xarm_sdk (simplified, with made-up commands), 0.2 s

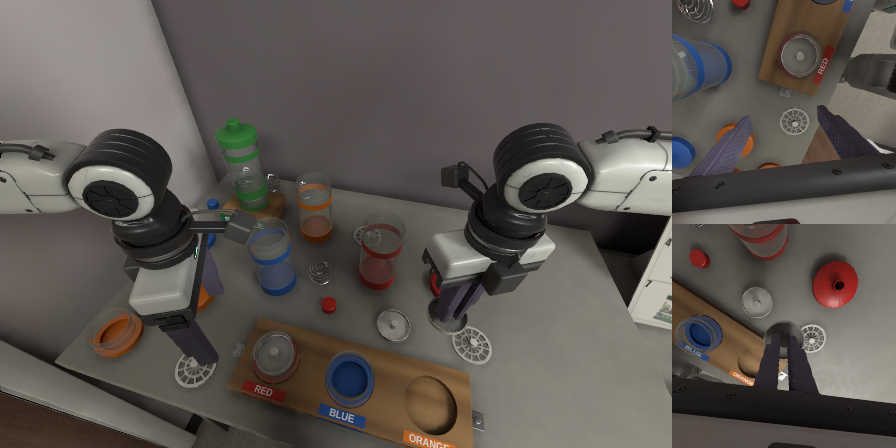R 370 -159 113, 1 0 -100, 26 -97 0, 12. L 336 200 112, -2 2 -100, -97 -25 1, 98. Base. Head 3 45. Camera 150 4 512, 70 4 -71, 5 -100 0
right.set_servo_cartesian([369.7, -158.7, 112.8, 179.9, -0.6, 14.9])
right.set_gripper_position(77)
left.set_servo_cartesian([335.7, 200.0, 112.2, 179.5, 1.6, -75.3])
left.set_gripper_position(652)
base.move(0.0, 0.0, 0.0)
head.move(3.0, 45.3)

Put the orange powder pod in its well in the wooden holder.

right.set_servo_cartesian([336.0, -106.8, 117.7, 180.2, -0.1, 15.0])
right.set_gripper_position(0)
left.set_servo_cartesian([335.5, 234.3, 114.5, 179.3, 19.7, -59.3])
base.move(-0.1, 0.0, 0.0)
